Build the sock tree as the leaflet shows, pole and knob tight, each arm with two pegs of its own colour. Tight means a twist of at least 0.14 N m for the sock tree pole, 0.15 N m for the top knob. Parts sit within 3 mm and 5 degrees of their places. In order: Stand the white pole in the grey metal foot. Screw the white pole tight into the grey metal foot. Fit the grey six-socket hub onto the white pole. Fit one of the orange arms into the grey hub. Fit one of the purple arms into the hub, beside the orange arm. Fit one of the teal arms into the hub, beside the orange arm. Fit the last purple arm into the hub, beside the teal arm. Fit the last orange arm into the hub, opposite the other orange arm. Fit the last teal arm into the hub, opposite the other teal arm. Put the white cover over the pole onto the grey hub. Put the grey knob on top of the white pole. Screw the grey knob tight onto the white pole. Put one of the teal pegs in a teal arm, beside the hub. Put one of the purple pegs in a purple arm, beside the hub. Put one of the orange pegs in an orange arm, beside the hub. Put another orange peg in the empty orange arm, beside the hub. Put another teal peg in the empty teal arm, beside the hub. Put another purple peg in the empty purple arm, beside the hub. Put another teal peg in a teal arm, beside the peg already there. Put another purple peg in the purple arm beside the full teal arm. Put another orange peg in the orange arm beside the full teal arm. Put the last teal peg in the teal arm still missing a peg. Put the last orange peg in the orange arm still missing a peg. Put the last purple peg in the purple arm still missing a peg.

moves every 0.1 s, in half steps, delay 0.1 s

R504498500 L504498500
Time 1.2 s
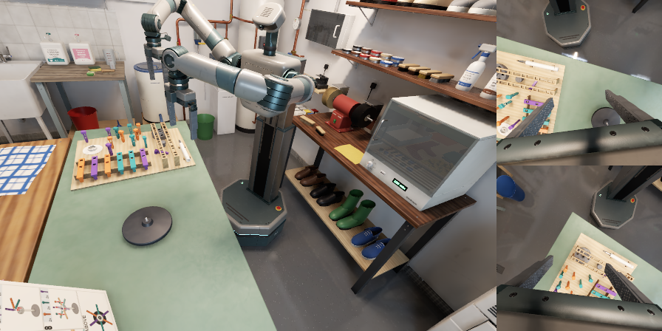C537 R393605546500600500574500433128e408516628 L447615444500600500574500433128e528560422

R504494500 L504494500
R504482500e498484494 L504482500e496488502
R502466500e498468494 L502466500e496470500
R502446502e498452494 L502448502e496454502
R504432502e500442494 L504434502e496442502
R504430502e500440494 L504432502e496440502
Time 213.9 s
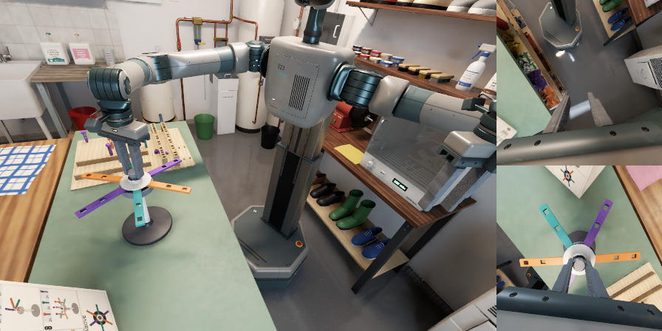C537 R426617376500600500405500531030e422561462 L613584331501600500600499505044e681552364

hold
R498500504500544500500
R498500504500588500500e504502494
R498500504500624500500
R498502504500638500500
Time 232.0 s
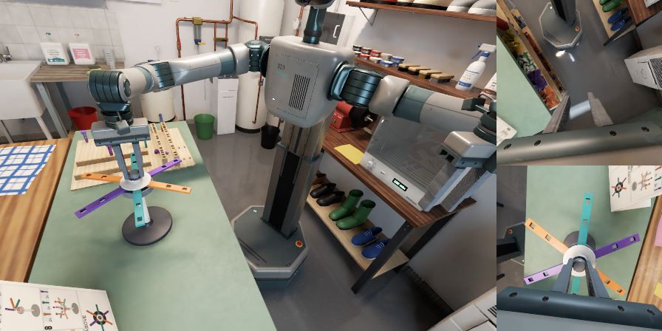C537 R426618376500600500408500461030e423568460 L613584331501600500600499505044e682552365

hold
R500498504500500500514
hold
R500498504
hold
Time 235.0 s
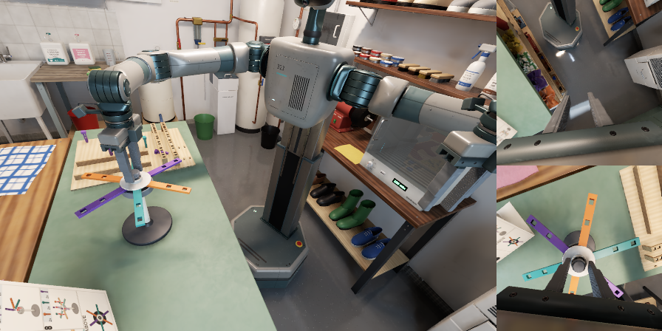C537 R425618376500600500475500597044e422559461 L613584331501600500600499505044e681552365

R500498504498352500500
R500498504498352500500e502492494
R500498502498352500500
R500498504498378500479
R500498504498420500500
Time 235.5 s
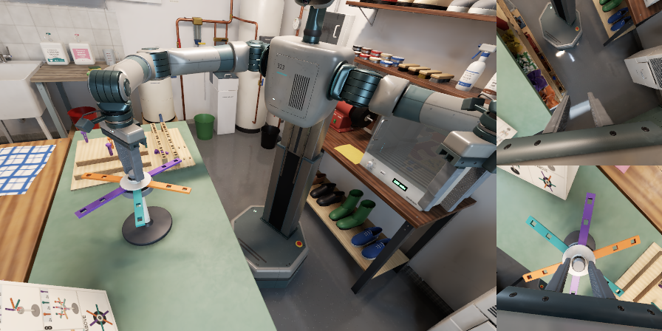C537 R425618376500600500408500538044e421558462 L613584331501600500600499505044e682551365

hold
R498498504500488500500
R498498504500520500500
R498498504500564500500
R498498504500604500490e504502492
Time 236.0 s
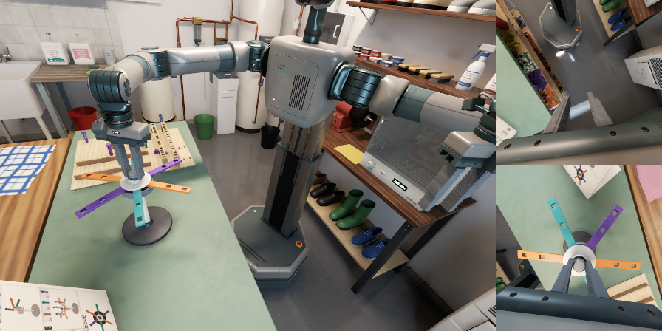C537 R426618376501600499402501519030e421558462 L613584331501600500600499505044e682551365

R498498504500626500500
R498498504500636500500
R498498504502638500500
R498498504502638500500e506502492
R498498506502638500500
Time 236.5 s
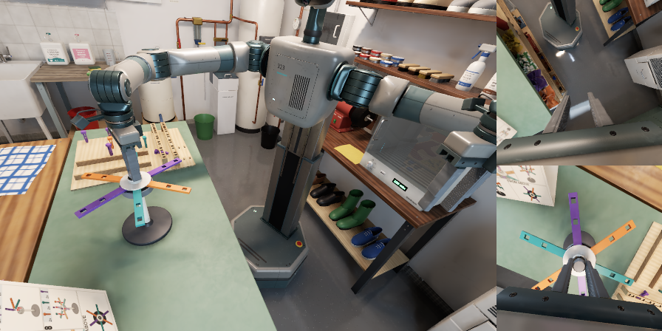C537 R426618376500600499451501587030e421559462 L613584331501600500600499505044e681552364

R498498506502638500500
R498498506502640500500
R498498506502640500500e506504492
R498498506502640500500
R498498506502640500500
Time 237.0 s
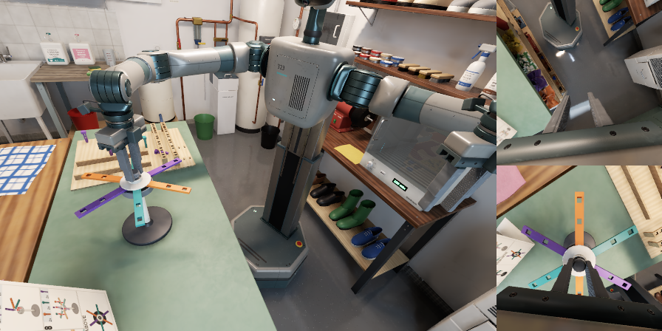C537 R426618376500600499543501590030e421560462 L613584331501600500600499505044e681552364

R498498506502640498500
R498498506502638498500e506506492
R498498506502638498500
R498498506502638498500
R498498506500640498500
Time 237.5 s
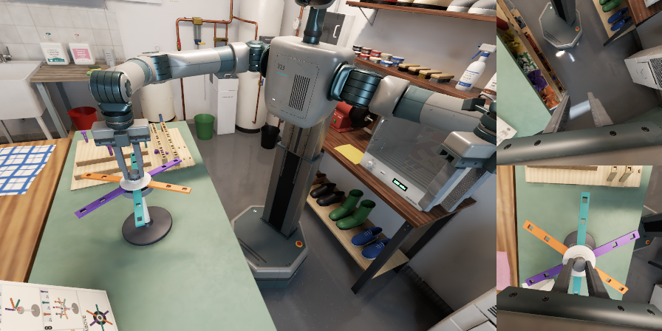C537 R426618376500600500598500517030e422561461 L613584331501600500600499505044e681552364

R498498506500640498500e504506494
R498498506500640498500
R498498506500640498500
R500498506500640498500
R500498506500638498500e504508494
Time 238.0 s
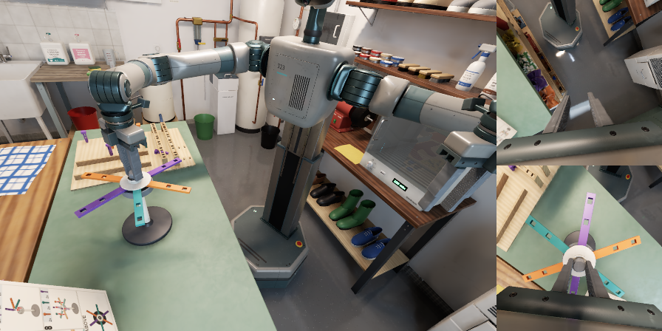C537 R426618376500600500571500429030e422563461 L613584331501600500600499505044e682552365

R500498506500638498500
R500498504500638498500
R498498504500640498500
R498498504500640500500
R500498506500638500500e504510496
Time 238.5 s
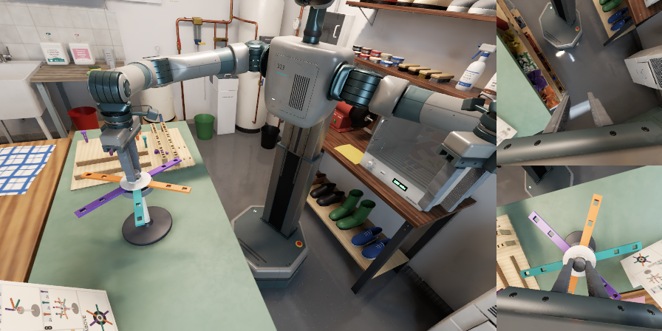C537 R426618376501600500483500402030e423565461 L613584331501600500600499505044e681552365

R500498504500638500500
R498498504500638500500
R498498504500616500500
R498498504500574500500
hold
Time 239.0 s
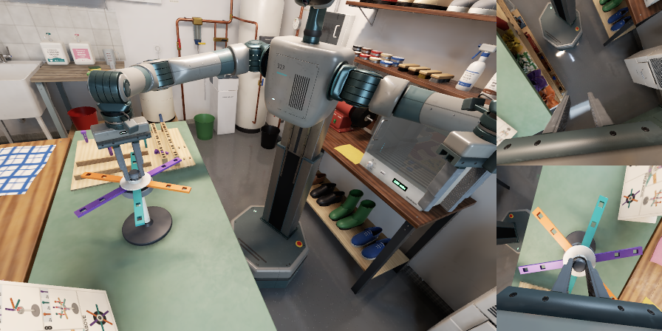C537 R426618376501600500410500457030e423568460 L613584331501600500600499505044e682552365

hold
hold
hold
R500498504500500500514
hold
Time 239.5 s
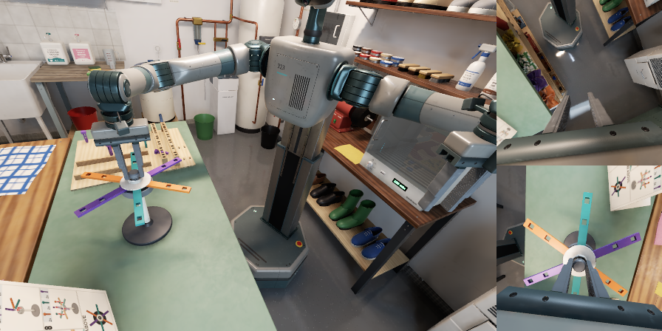C537 R426618376501600500408500461031e423568460 L613584331501600500600499505044e681552364

R500498504
hold
R502496504500492500500
R502496504500454500500e500490500
R500498504498410500500
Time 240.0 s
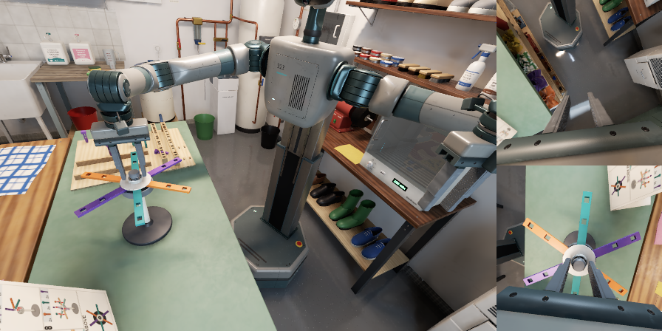C537 R425618376501600500409500460044e423568460 L613584331501600500600499505044e682552365

R498498504498376500500
R500500504498362500500
R500498504500358500500e502486494
R500498502500356500500
R500498502500354500500
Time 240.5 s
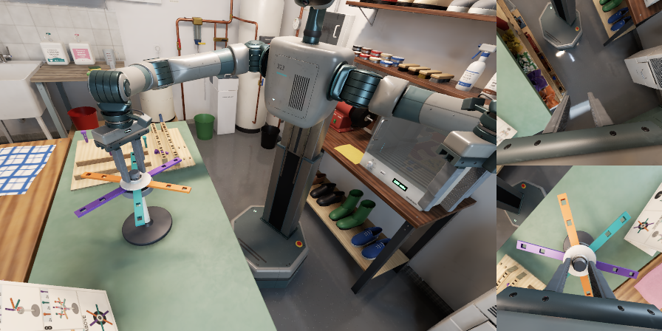C537 R425618377501600500480500402044e422565461 L613584331501600500600499505044e681552364

R500498502500354500500e502484496
R500498504498354500500
R498498506498356500500
R500498504500356500500
R500498504500354500500
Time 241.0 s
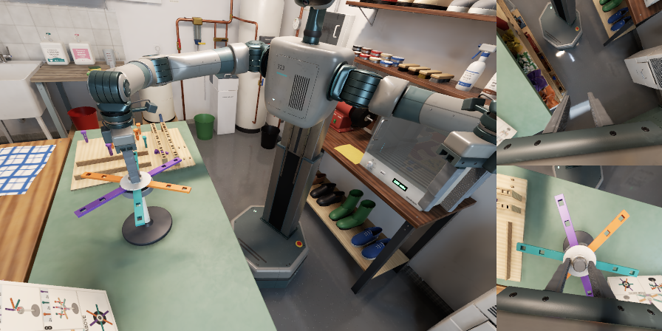C537 R425618376501600500565499424044e422563461 L613584331501600500600499505044e681552364

R500498502500354500500e504486492
R500498504498354500500
R500498504498356500500
R500498506498354500500
R500498504500354500500
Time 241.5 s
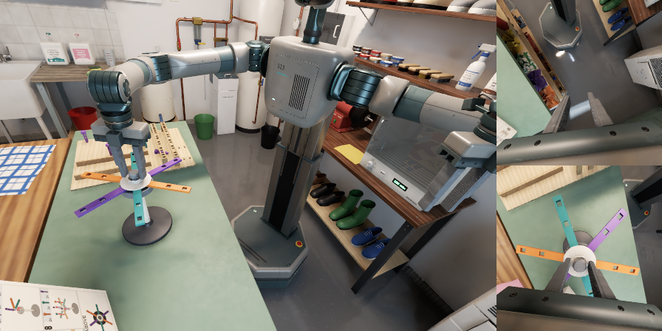C537 R425618376500600500599500515044e422561461 L613584331501600500600499505044e682552365

R500498502500354500500e504490494
R500498502500356500500
R500498502498356500500
R500496504498356500500
R500498504498354500500e500494502
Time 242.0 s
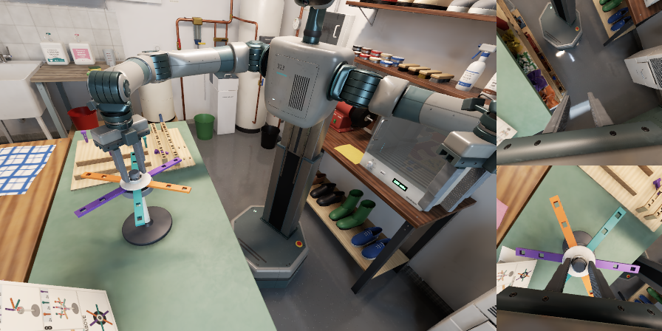C537 R425618376500600500540500592044e422560461 L613584331501600500600499505044e681552364

R500498504498354500500
R500498504498362500479
R500498504498400500500
R500498502500442500500
R500498506500478500500
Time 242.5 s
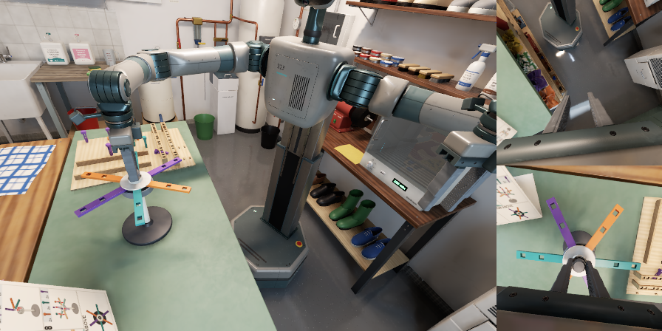C537 R425618376500600500453500588030e421559462 L613584331501600500600499505044e682552365

R500498506500500500500
R500498506500542500500e502494498
R500498506500586500490
R500498506500620500500
R500498506500634500500
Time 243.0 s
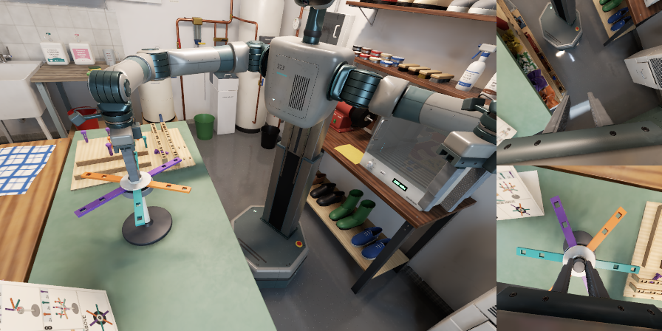C537 R425618376500600500472500596030e421558462 L613584331501600500600499505044e681552364

R500498506500638500500
R500498504502640500500
R500498504502640500500e508504488
R500498504502640500500
R500498504502640500500
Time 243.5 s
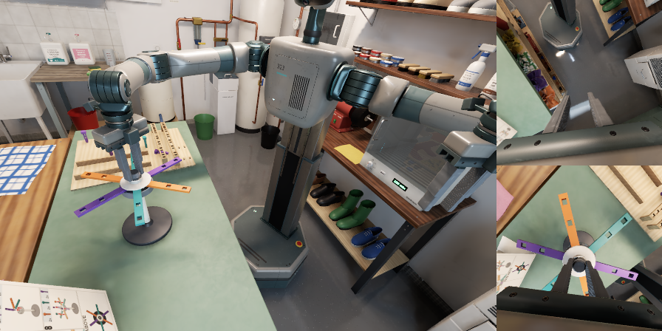C537 R425618376500600500563500578030e422560462 L613584331501600500600499505044e682551365

R500498504502640500500
R500498504502640500500e506506494
R500498504502638500500
R498498504500638498500
R498498504500638498500
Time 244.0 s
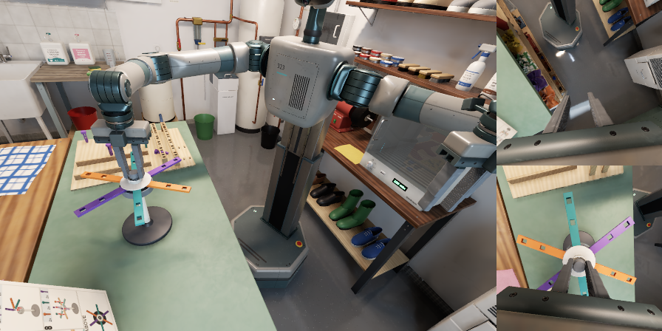C537 R426618376500600500599500483030e422562461 L613584331501600500600499505044e681552365

R498498504500640498500e504508494
R498498504500640498500
R498498504500640498500
R498498504500640498500
R498498504500640498500e504508494
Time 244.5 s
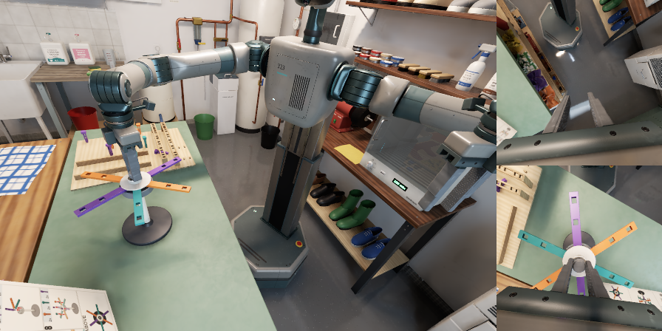C537 R426618376500600500551500414030e422564461 L613584331501600500600499505044e681552364

R498498504500640498500
R498498504500640500500
R496498504500634500500
R496498504500598500500
R496498506500556500500
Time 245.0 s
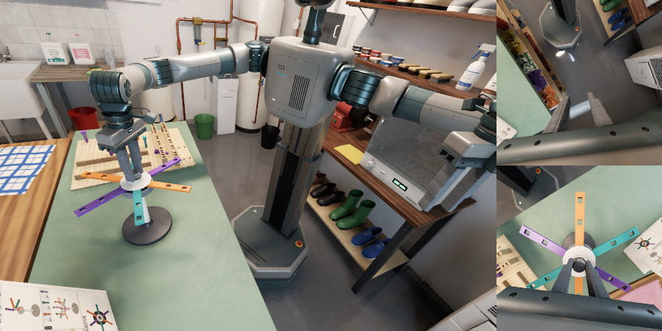C537 R426618376500600500454500411030e423566461 L613584331501600500600499505044e681552364

hold
hold
hold
hold
R496498506500502500515
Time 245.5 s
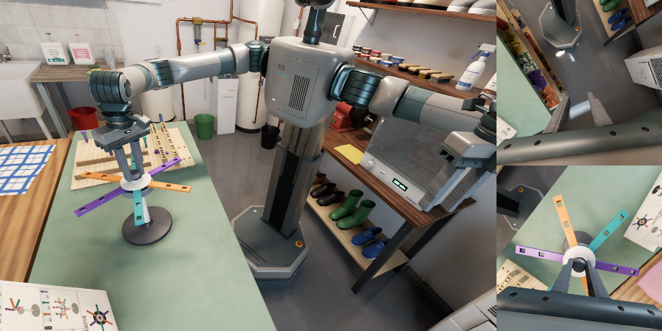C537 R426618376500600500446500416030e423566461 L613584331501600500600499505044e681552364

hold
hold
hold
R502484502
R502456502e502472494
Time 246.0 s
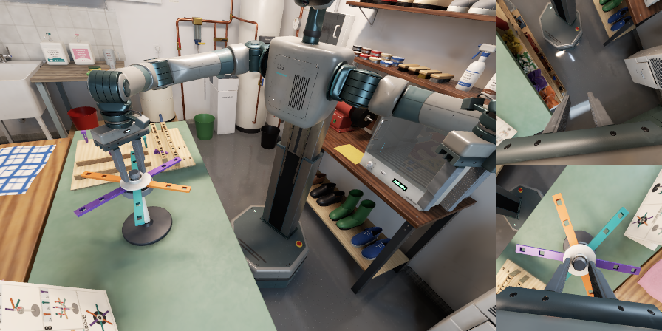C537 R425618377500600500446500416045e423566461 L612584331501600500600499505044e681552364

R495434520500502500500e490448508
R482424555500506500500e471440541
R467442597500512500500e452456581
R452468631500514498500e439462620
R444494654500514498500e438478644
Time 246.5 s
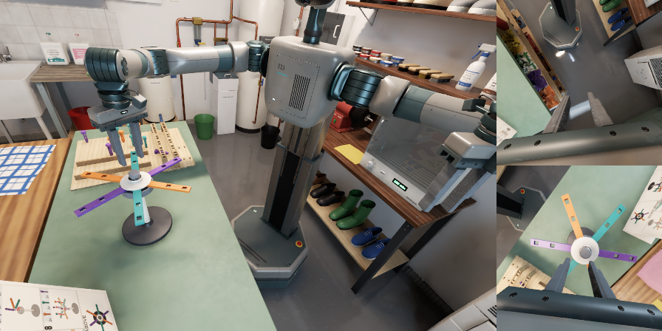C537 R421607388500600499442499419045e416557472 L613584331501600500600499505044e682552365

R441516664500514498500e444496656
R441532666500516498500e455512661
R443544664502516498500e467526659
R445554662502516498489e478532653
R445564658502514498500e488532652 Le496498496
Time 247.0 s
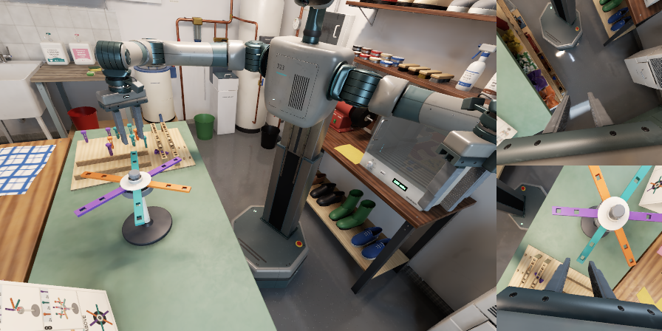C537 R408614423500600499433500426034e407559504 L613584331501600500600499505044e682552365

R444568656502514500500
R444572656502514500500
R446572654500516500500
R446572654500516500500
R446572654500516500500
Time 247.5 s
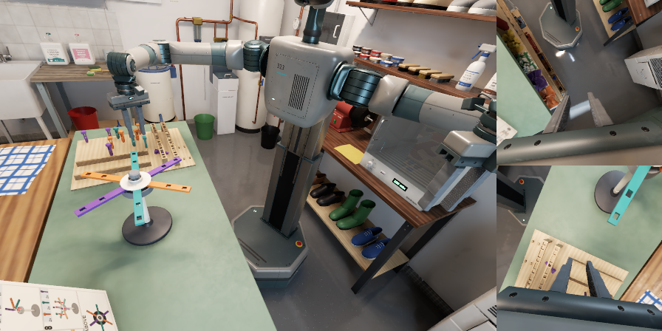C537 R398627450500600499426500433034e408564535 L612583331501600500600499505044e681552364

R446570654502514500500
R446570652500514500500
R446570652500514500500
R446572650500516500500
R446572648500516500500
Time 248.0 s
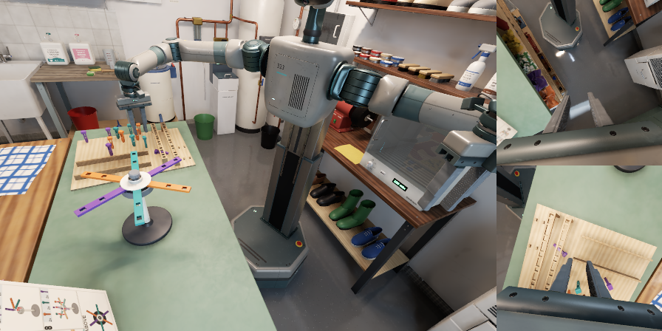C537 R387642480501600499420500441034e416564560 L612583331501600500600499505044e681552364

R454568627502514500500
R467564595500510502500
R482550557500506502500
R491530528
R498512510
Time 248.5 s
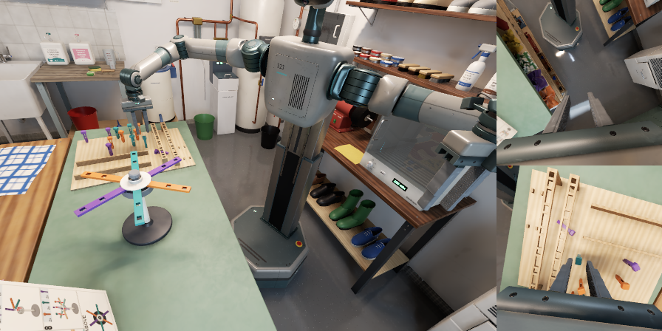C537 R381654498500600499416500446034e420564570 L612583331501600500600499505044e681552364

hold
hold
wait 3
R502498500
R504498498
hold
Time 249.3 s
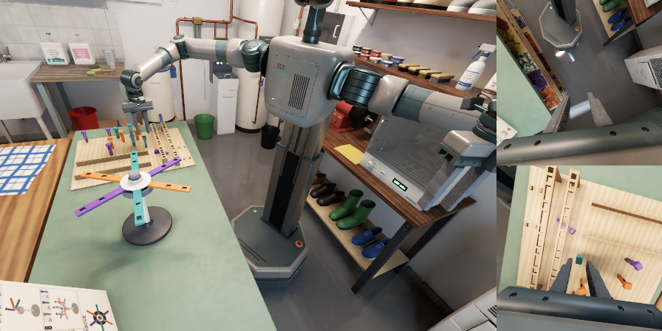C537 R381655499500600500415500447034e421564570 L612583331501600500600499505044e681552364

hold
hold
hold
R500514500
R500530500502500500500
R502542500e492506484
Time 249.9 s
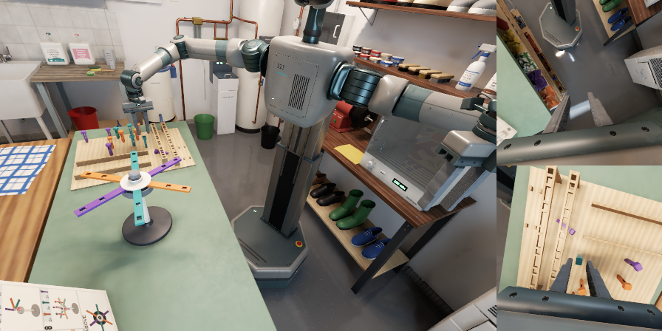C537 R381656498500600500416500447034e420564570 L612583331501600500600499505044e681552364

R502542500e491510482
R502528502
hold
hold
R502500502500500500475
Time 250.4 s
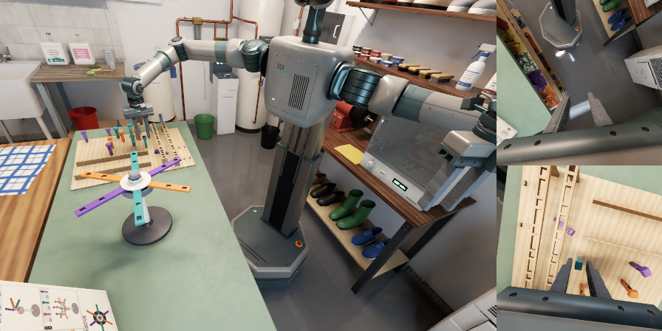C537 R381662498500600501415500447034e419565568 L612583331501600500600499505044e681552364

hold
hold
hold
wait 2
R500472502
R500442502
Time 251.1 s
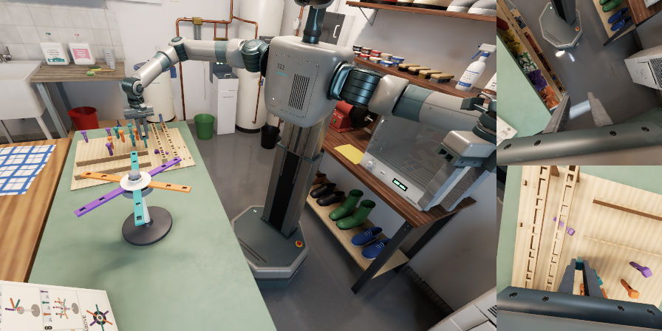C537 R381662498500600501415501447017e419565568 L612583331501600500600499505044e681552364

R500400502
R504378494498502500500
R517380455
R532398415500504500500
R545414379502506498500
